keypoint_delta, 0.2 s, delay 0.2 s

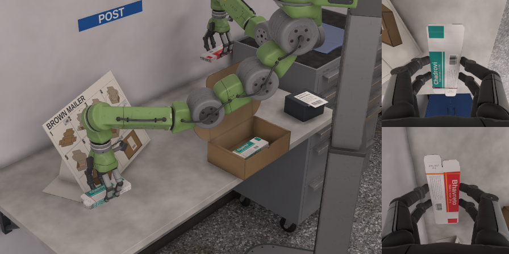R 115 974 2261, 0 100 0, 74 0 -67, 52, tips 19 -36 147, 18 32 146, -18 34 146, -18 -35 146. L -257 1059 1404, 0 100 0, 67 0 -74, 53, tips 19 34 146, 18 -35 146, -18 -34 146, -18 34 146. Base. Camera 1161, 0 51 86, 100 0 0

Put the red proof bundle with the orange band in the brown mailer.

R503498499511501490489501510t500515497i500480495m500480495r500520496 L503498499489500511509500489t500486496i500520495m500521495r500481495 B448539447
